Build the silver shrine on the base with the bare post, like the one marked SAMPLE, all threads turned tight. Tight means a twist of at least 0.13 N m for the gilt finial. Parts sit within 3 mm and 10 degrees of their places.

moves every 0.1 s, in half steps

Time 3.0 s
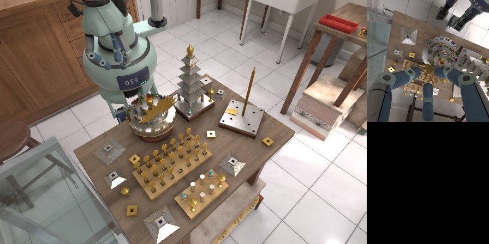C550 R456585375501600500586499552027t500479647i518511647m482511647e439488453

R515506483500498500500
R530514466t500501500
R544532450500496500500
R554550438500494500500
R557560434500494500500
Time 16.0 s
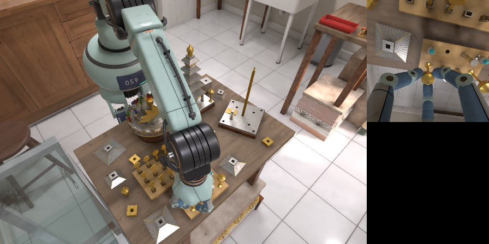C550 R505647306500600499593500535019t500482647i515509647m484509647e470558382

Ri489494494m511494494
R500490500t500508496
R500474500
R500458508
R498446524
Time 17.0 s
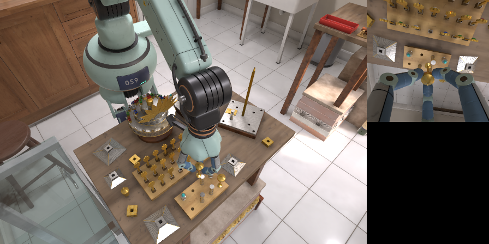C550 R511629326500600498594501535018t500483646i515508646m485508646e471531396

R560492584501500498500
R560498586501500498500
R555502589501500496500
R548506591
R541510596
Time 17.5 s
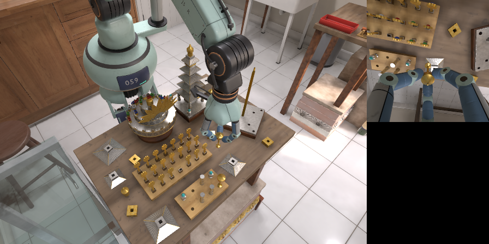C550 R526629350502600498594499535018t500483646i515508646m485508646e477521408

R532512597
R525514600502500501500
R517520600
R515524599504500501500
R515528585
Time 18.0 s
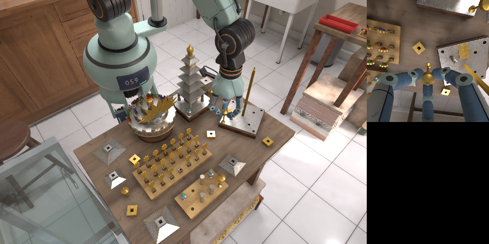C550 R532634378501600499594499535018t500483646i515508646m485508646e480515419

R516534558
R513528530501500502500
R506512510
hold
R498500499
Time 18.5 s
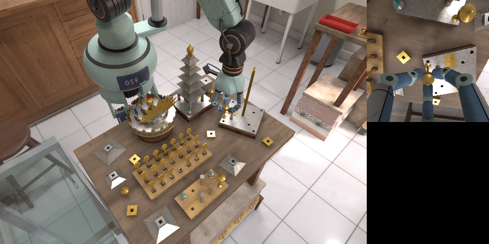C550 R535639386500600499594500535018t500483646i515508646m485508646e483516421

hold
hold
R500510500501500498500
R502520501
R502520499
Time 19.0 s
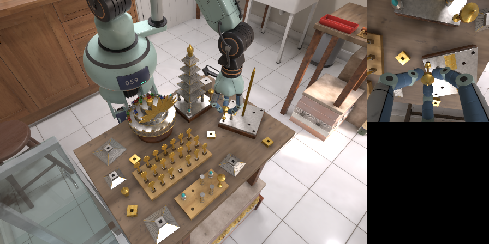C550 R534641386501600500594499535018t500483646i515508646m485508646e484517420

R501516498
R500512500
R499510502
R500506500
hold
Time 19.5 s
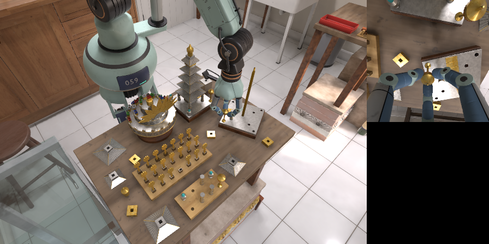C550 R535645386501600500594499535018t500483646i515508646m485508646e485519419

hold
Rt500506498i492496496m507496496
Rt500502499i497498499m503498499
Rt500499500i501500500m499501500
Rt500497500i503502500m497502500
Rt500495500i504503500m496502500
Rt500492500i507504500m494504500
Rt500495500m495503500
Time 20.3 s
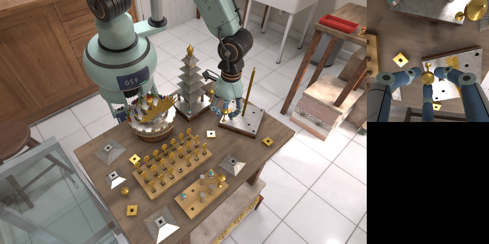C550 R535645386501600500594499535026t500478646i518510646m482510646e485519419

Ri503502500
hold
hold
R500480500t500504500i496498500m504498500
R497458497502502501500
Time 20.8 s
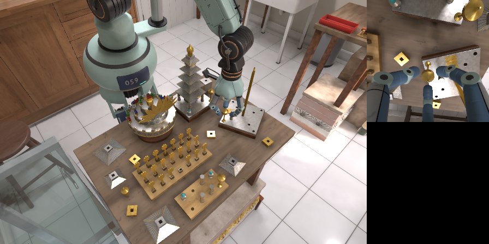C550 R535643386501600500594499535034t500475646i522513647m478513646e485518420

R488454482502510501500
R479460463500518500500t500503499i496497498m504498498
R477474444500528500500t500499500i500499500m499500500
R478488436500534500500t500502500i496498499m503498499
R477496432500536500500t500505498i493496497m507496497
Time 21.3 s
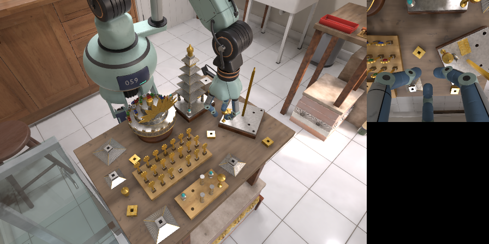C550 R529634373501600501599499512023t500479646i516509646m483510645e479515417

R479498432499536502500t500508497i490495495m510494496
R479500432499538502500t500498501i503502502m498501502
R478502434500538500500
R481500433498536499500
R480502435498536499500i503502501m497502501
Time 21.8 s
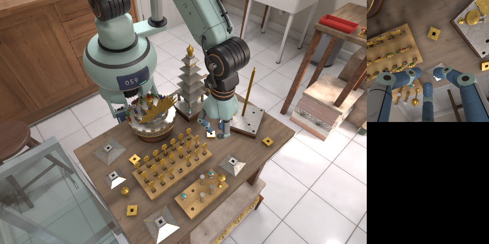C550 R524634354501600500597499477024t500479646i517510647m483510647e477521409

R480502435500536500500
R480504435500536500500
R480504435498536499500
R480504435498536499500
R480506437500536500500
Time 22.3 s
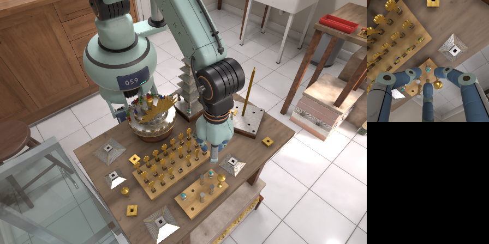C550 R518635336501600500584499445026t500479647i518511647m482511647e475529400

R482508435500536500500
R482510435500536500500
R482512435498536501500
R482516435498536501500
R483520438500534500500
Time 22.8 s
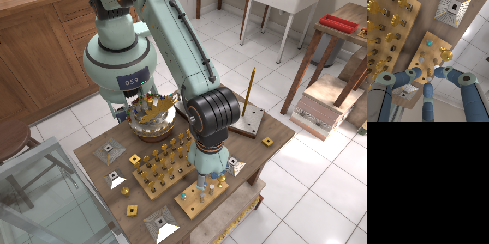C550 R513638319500600501560500420026t500479647i518511647m482511647e474543390

R487530449500528500500
R490534466498520499500
R496522484
R499508496
hold
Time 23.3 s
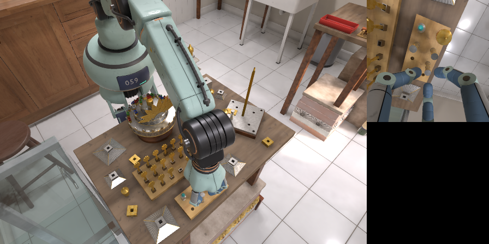C550 R511644312501600500550500414026t500479647i518511647m482511647e473554385

hold
R500514500
R500528500
R501532498
R501528498
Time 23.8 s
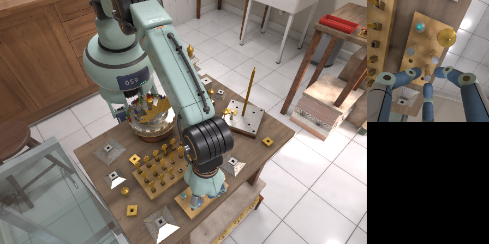C550 R512649312501600500550500414026t500479647i518511647m482511647e473556384

R500516500
hold
R499500502
hold
Rt500505500i495497500m504497500
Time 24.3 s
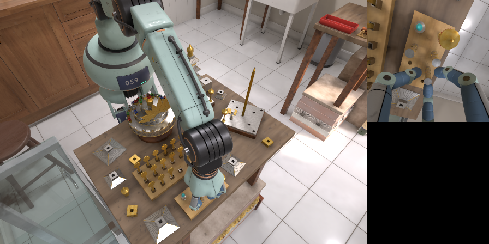C550 R511651312501600500550500414026t500479647i518511647m482511647e474557384

hold
Rt500505500m505497500
Rt500505500i495497500m505497500
Rt500505500i495497500m505497500
Rt500505500i495497500m505497500
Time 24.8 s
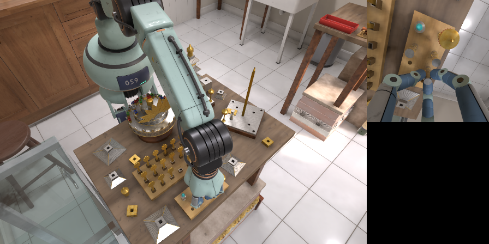C550 R511651312501600500550500414010t500487647i511507647m488506647e474557384

Rt500505500i495497500m505497500
Rt500502499i497498498m503499498
Rt500504497i493496495m507496495
Rt500508495i489493492m511494492
R500498500t500509495i489493493m511494493
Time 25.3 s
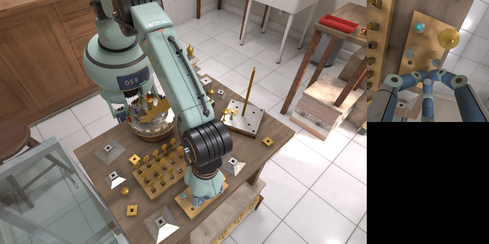C550 R511651312501600500550500414005t500489646i509505646m491505646e474557384

R500484500
R501466502t500508496
R505448514499502502500
R511440530501502504500
R522438549500500506500
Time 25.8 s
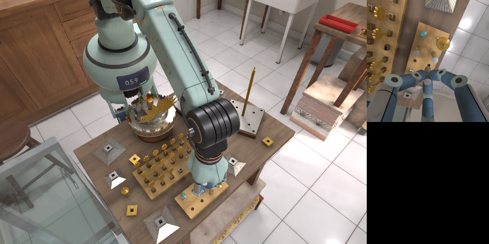C550 R513639317499600500550501413005t500489646i509505646m491505646e474549387

R535446565500500508500
R550458575500502508500
R562472577500502506500
R569486574501500504500
R573496575501500504500
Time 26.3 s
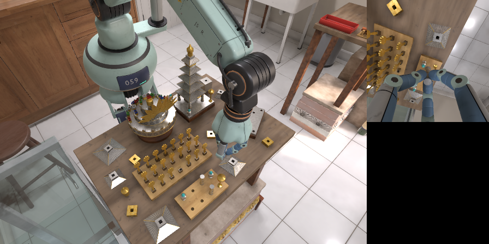C550 R528630337493600499549503413005t500489646i509505646m491505646e481536399

R576502574501502504500
R578506574
R578508574501500502500
R576510574
R573512575
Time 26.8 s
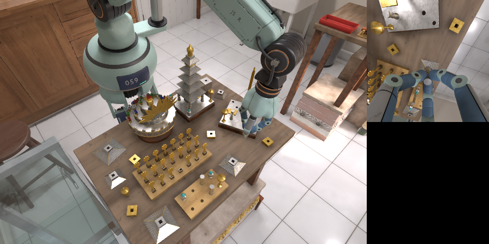C550 R549632358490599500548505413005t500489646i509505646m491505646e492537408

R568512578500500500500
R563512583
R557514588
R543516586499500498500m509494495
R531516585
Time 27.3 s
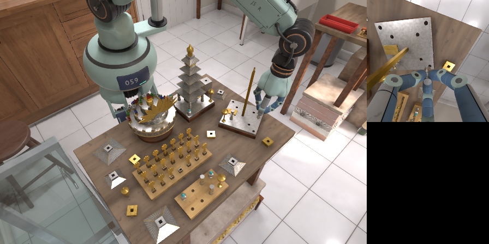C550 R564636381490600499548504413005t500489646i509505646m491505646e501537419

R520516580499498498500
R512520571499498498500
R500526554499498498500
R493530535501498498500
R493520517
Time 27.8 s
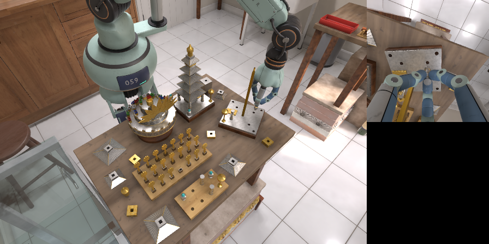C550 R565643396492600498550502413005t500489646i509505646m490505646e503534426

hold
hold
hold
R500508500
R500518500
R500520500
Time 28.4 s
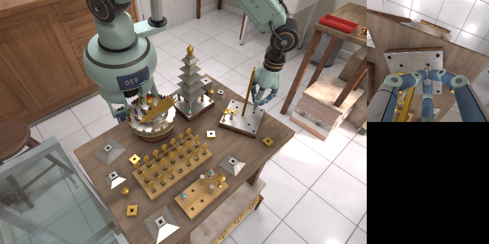C550 R565645396492600498550502413005t500489646i509505646m490505646e504535426

R500516500498502499500
R500512500
R500510500
R500506500
hold
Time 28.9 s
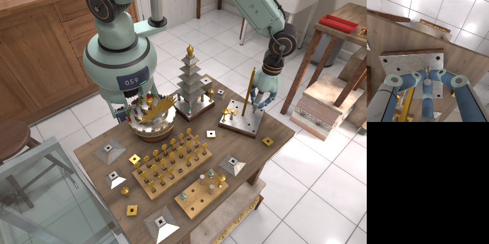C550 R565648396492600497549501413005t500489646i509505646m490505646e504536425

hold
Rt500504498i495497497m505497497
Rt500501500i499500500m501500500
Rt500498500i502501500m498501500
Rt500496500i504502500m496502500
Rt500491499i508505499m492505499
Rt500492500i508504500m493504500
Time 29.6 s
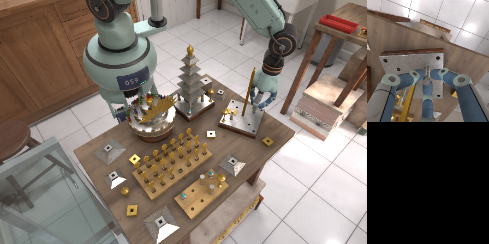C550 R565648396492600497549501413015t500484646i513508646m486507646e504536425

Rt500495500i505503500
hold
hold
hold
R504478499
R506456493
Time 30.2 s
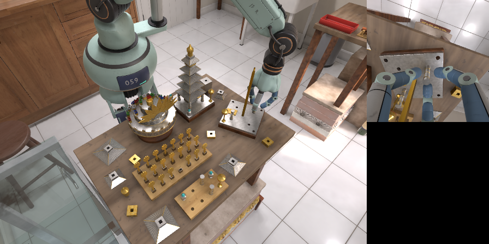C550 R565648396492600497549501413026t500479646i518510646m482510646e504535426

R506454470502506501500
R502464445501512502500
R494476422499514502500
R481482408500518500500
R465486404500518500500
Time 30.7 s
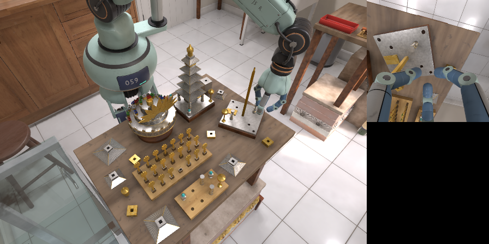C550 R564637380491600499539502408026t500479646i518511646m482510646e501537419

R453488403501518498500
R446492407499518498500
R439492409499518498500
R433492410499516496500
R432494414497516495500
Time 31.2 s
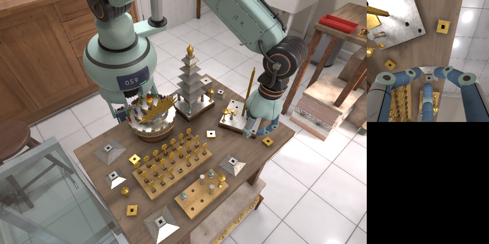C550 R549634354494600500524502403026t500479646i518511646m482510646e493539407

R429496415497516495500
R429498417499516496500
R427504417499516496500
R427510417499516496500
R428518419499516496500
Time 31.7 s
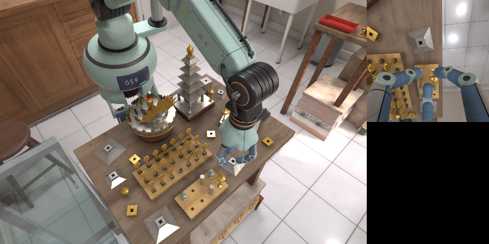C550 R530635331498600500508500400026t500479646i518511646m482510646e482542396

R433528426499516496500
R450536445499512498500
R471538468500506500500
R488526484500502500500
hold
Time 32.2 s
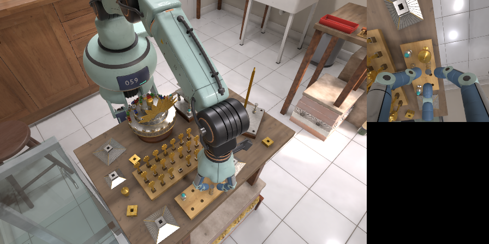C550 R518643318501600501499501400026t500479646i518511646m482510646e476551388

hold
hold
R500516500
R500532500
R500534500
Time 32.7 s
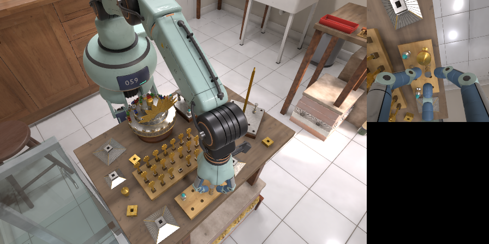C550 R518646318501600500499500400026t500479646i518511646m482510646e477553388

R500528500
R500518500
hold
hold
hold
Rt500504500i496498500m504498500
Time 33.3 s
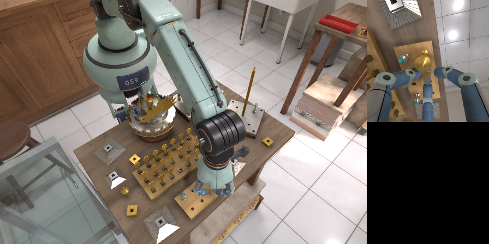C550 R518651318501600500499500400026t500479646i518511646m482510646e477555387

hold
Rt500504500i496498500m504498500
Rt500504500i496497500m504498500
Rt500504500i496497500m504498500
Rt500504500i496497500m504498500
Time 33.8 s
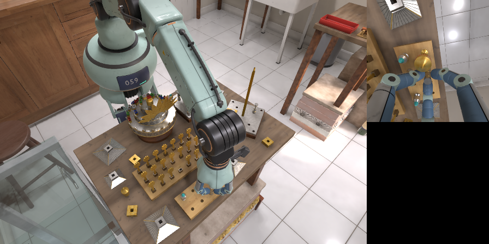C550 R518651318501600500499500400012t500486646i512507647m488507647e477555387

Rt500504500i496498500m505498500
Rt500504500i496498500m505497500
Rt500500499i499499499m501499499
Rt500503498i495497496m505497496
Rt500506496i491495494m509495494
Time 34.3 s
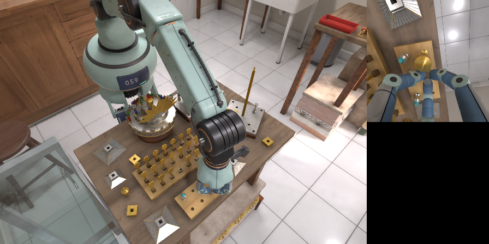C550 R518651318501600500499500400007t500487646i510505646m490506647e477555387

Rt500508496i489494494m511494494
R500490500
R500474500
R500458508
R500446523498500499500
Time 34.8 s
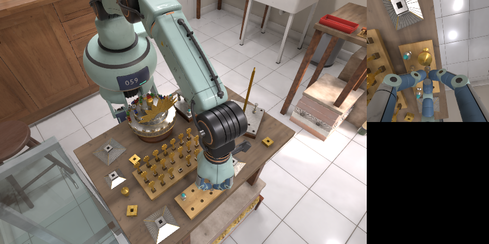C550 R518644319501600500499500400005t500488646i509505646m491505646e477551388

R499442541
R499442558499500498500
R501448573497500497500
R504454586497500497500
R506460595499500498500
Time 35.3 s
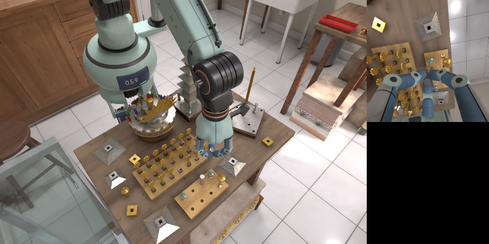C550 R519630338503600496499496400005t500488646i509505646m491505646e474527401

R507468599499500498500
R510480602499498498500
R512488603498498499500
R515492601
R517498602500500500500
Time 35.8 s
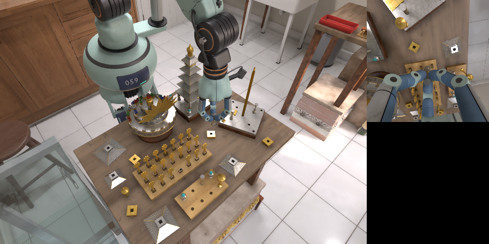C550 R522626366505600494500494400005t500488646i509505646m491505646e472511417

R520504603499500498500
R526510598
R533516596500500500500
R542522590m509494495
R553528582500500500500
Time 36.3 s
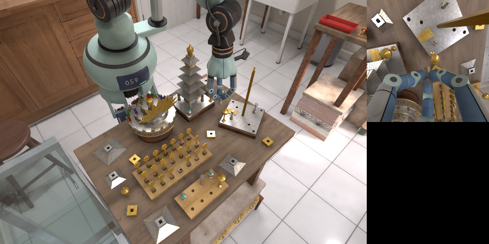C550 R529629390505600492500492400005t500488646i509505646m491505646e474506428

R562534572499500502500
R566538557499502502500
R563538542
R555540525
R541540509500500500500
